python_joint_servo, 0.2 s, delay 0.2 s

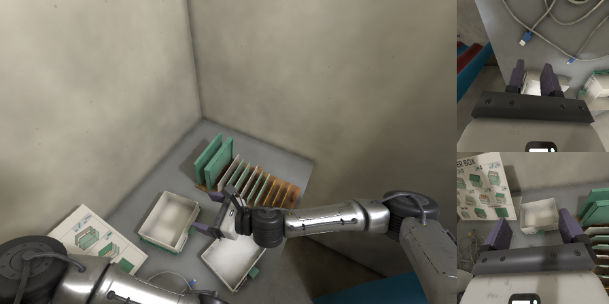R joints 46 47 -77 125 -1 -33 -119, 472 -68 269, 67 67 -32, 71 -71 -1, 85. L joints 79 6 -128 122 57 -65 -113, 249 4 114, 0 0 -100, 87 49 0, 32. Torso joints 576. Base. Head -23 51. Camera 230 -30 820, 58 -25 -77, -39 -92 0
right.servo_j([0.794, 0.829, -1.341, 2.175, -0.021, -0.583, -2.073])
right.gripper.move(0.085)
left.servo_j([1.373, 0.097, -2.242, 2.124, 0.993, -1.131, -1.976])
left.gripper.move(0.032)
torso.move(0.576)
base.move(0.000, 0.000, 0.000)
head.move(-0.404, 0.886)

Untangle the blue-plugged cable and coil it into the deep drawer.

right.servo_j([0.795, 0.826, -1.344, 2.172, -0.026, -0.582, -2.079])
left.servo_j([1.360, 0.048, -2.308, 2.109, 0.943, -1.094, -2.192])
